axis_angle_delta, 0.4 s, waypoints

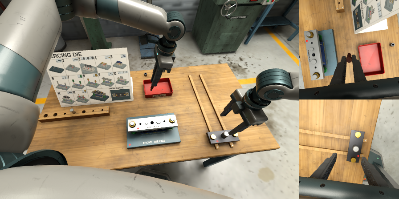R 434 -272 139, 0 0 -100, -95 -31 0, 76. L 547 78 205, -8 20 -98, 95 31 -2, 18. Base. Head 12 56. Camera 126 12 690, 54 11 -83, 20 -98 0

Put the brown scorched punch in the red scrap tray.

right position: 0.0 0.0 0.0
left position: 10.4 1.5 -1.3; rotation: 0.98 0.18 0.02 7.3; gripper: 0.0
base: 0.0 0.0 0.0
